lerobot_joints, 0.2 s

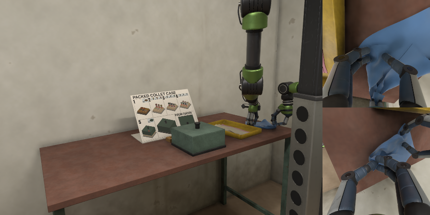R joints -18 -20 107 -1 -95 -5, 366 -125 46, 48 20 -85, 79 32 52, 0, tips 0 -6 142, 12 6 144, -12 6 144. L joints -29 7 75 23 -48 140, 485 -40 18, 2 2 -100, 52 -86 -1, 25, tips 0 21 145, 12 -22 147, -12 -21 146. Torso joints 804. Base. Camera -914 837 474, 96 -18 -20, -19 -98 -4
{"right_j1.pos": -17.6, "right_j2.pos": -20.2, "right_j3.pos": 107.0, "right_j4.pos": -0.5, "right_j5.pos": -95.4, "right_j6.pos": -4.8, "right_grip.pos": 0, "right_thumb_x.pos": 0.0, "right_thumb_y.pos": -6.3, "right_thumb_z.pos": 142.4, "right_index_x.pos": 11.5, "right_index_y.pos": 6.1, "right_index_z.pos": 144.4, "right_middle_x.pos": -11.5, "right_middle_y.pos": 6.1, "right_middle_z.pos": 143.9, "left_j1.pos": -29.5, "left_j2.pos": 7.1, "left_j3.pos": 74.6, "left_j4.pos": 23.1, "left_j5.pos": -48.0, "left_j6.pos": 139.8, "left_grip.pos": 20, "left_thumb_x.pos": 0.0, "left_thumb_y.pos": 21.2, "left_thumb_z.pos": 145.1, "left_index_x.pos": 11.5, "left_index_y.pos": -21.8, "left_index_z.pos": 146.5, "left_middle_x.pos": -11.5, "left_middle_y.pos": -21.0, "left_middle_z.pos": 146.4, "t1.pos": 804.1, "forward.pos": 0.0, "left.pos": 0.0, "turn_left.pos": 0.0}

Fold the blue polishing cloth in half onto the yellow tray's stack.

{"right_j1.pos": -17.6, "right_j2.pos": -20.2, "right_j3.pos": 107.0, "right_j4.pos": -0.5, "right_j5.pos": -95.4, "right_j6.pos": -4.8, "right_grip.pos": 0, "right_thumb_x.pos": 0.0, "right_thumb_y.pos": 5.6, "right_thumb_z.pos": 136.8, "right_index_x.pos": 11.5, "right_index_y.pos": -3.0, "right_index_z.pos": 140.0, "right_middle_x.pos": -11.5, "right_middle_y.pos": -2.9, "right_middle_z.pos": 140.2, "left_j1.pos": -29.5, "left_j2.pos": 7.5, "left_j3.pos": 73.8, "left_j4.pos": 23.3, "left_j5.pos": -47.6, "left_j6.pos": 139.5, "left_grip.pos": 8, "left_thumb_x.pos": 0.0, "left_thumb_y.pos": 12.2, "left_thumb_z.pos": 142.1, "left_index_x.pos": 11.5, "left_index_y.pos": -13.8, "left_index_z.pos": 144.5, "left_middle_x.pos": -11.5, "left_middle_y.pos": -14.0, "left_middle_z.pos": 144.4, "t1.pos": 803.9, "forward.pos": 0.0, "left.pos": 0.0, "turn_left.pos": 0.0}
